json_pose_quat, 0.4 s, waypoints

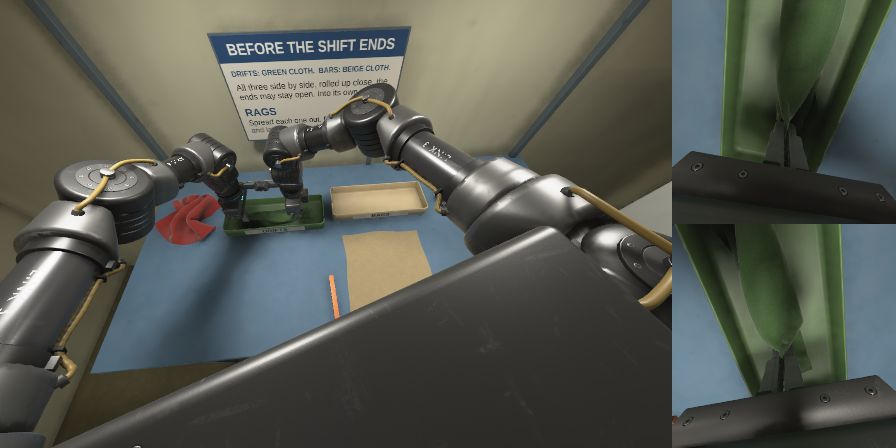R 585 -83 32, 4 -1 -100, 95 -30 4, 4. L 640 89 32, 3 -1 -100, -95 30 -3, 3. Base. Head -23 57. Camera 115 -27 673, 50 -21 -84, -39 -92 0
{"right": {"position": [0.585, -0.083, 0.032], "rotation": [0.013, 0.806, 0.592, 0.013], "gripper": 0.004}, "left": {"position": [0.640, 0.089, 0.032], "rotation": [0.008, -0.590, 0.807, -0.011], "gripper": 0.003}, "base": [0.000, 0.000, 0.000], "head": [-0.401, 1.001]}

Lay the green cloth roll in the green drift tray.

{"right": {"position": [0.582, -0.083, 0.022], "rotation": [0.002, 0.806, 0.592, 0.006], "gripper": 0.002}, "left": {"position": [0.636, 0.090, 0.021], "rotation": [-0.001, -0.591, 0.807, 0.002], "gripper": 0.001}, "head": [-0.399, 1.001]}
